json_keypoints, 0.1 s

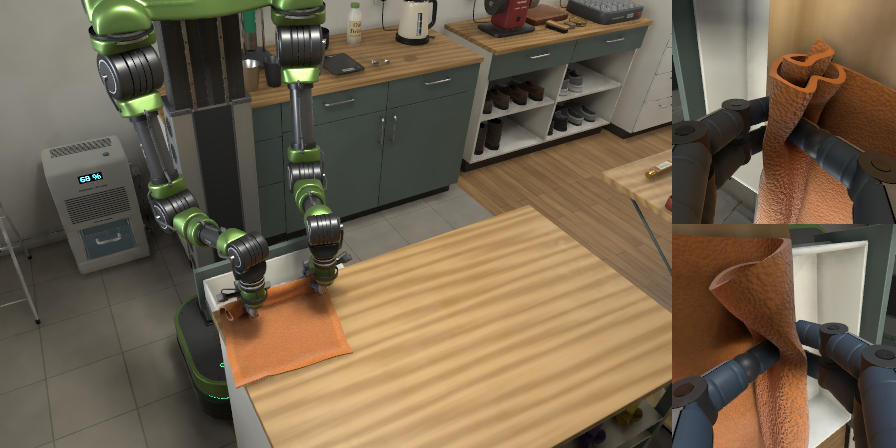R 436 -101 842, -55 0 -83, -83 0 55, 7, tips 0 -11 144, 12 13 147, -12 12 147. L 443 88 843, -54 0 -84, 84 -1 -54, 3, tips 0 8 143, 12 -12 146, -12 -12 147. Base. Camera 1425 -376 1901, -69 37 -62, 46 89 2
{"right": {"points": [502.1, -101.2, 942.6, 447.2, -101.0, 835.1, 425.0, -100.9, 849.7], "thumb": [0.0, -10.7, 143.8], "index": [11.5, 13.5, 146.6], "middle": [-11.5, 12.4, 146.8]}, "left": {"points": [507.9, 88.1, 943.5, 452.6, 88.0, 836.4, 433.0, 88.2, 849.0], "thumb": [0.0, 8.3, 143.3], "index": [11.5, -12.2, 146.4], "middle": [-11.5, -11.9, 146.9]}, "base": [0.0, 0.0, 0.000]}

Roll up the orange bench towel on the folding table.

{"right": {"points": [519.9, -101.2, 928.5, 445.9, -100.9, 833.5, 431.2, -100.8, 847.1], "thumb": [0.0, -6.0, 142.3], "index": [11.5, 6.9, 144.1], "middle": [-11.5, 5.8, 143.9]}, "left": {"points": [526.3, 87.5, 928.8, 452.9, 87.9, 833.4, 438.2, 88.0, 846.8], "thumb": [0.0, 4.5, 142.0], "index": [11.5, -6.6, 144.3], "middle": [-11.5, -6.1, 144.1]}, "base": [0.1, 0.0, 0.000]}
